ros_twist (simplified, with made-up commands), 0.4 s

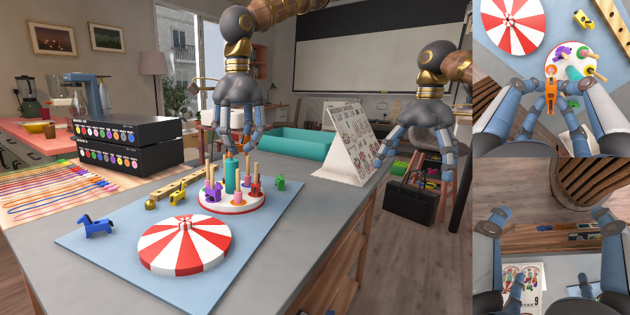R 408 11 130, 0 0 -100, 0 100 0, 195, tips 0 -110 179, 109 0 179, 0 109 179, -109 0 179. L 374 525 196, 0 -1 -100, 52 86 -1, 32, tips 0 26 178, 25 -1 178, 1 -26 178, -24 1 178. Base. Camera -259 548 346, 96 -3 -28, -3 -100 0

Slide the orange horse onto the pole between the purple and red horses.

right_twist: {linear: {x: 0.000, y: -0.001, z: 0.000}, angular: {x: 0.00, y: 0.00, z: 0.00}}
right_gripper: {position: 0.195}
right_thumb: {thumb_x: 0.000, thumb_y: 0.000, thumb_z: 0.000}
right_index: {index_x: 0.000, index_y: 0.000, index_z: 0.000}
right_middle: {middle_x: 0.000, middle_y: 0.000, middle_z: 0.000}
right_ring: {ring_x: 0.000, ring_y: 0.000, ring_z: 0.000}
left_twist: {linear: {x: -0.002, y: 0.000, z: -0.015}, angular: {x: 0.01, y: 0.00, z: 0.02}}
left_gripper: {position: 0.017}
left_thumb: {thumb_x: 0.000, thumb_y: 0.000, thumb_z: 0.000}
left_index: {index_x: 0.002, index_y: 0.001, index_z: 0.000}
left_middle: {middle_x: -0.003, middle_y: 0.000, middle_z: 0.000}
left_ring: {ring_x: 0.000, ring_y: 0.000, ring_z: 0.000}
cmd_vel: {linear: {x: 0.000, y: 0.000}, angular: {z: 0.000}}
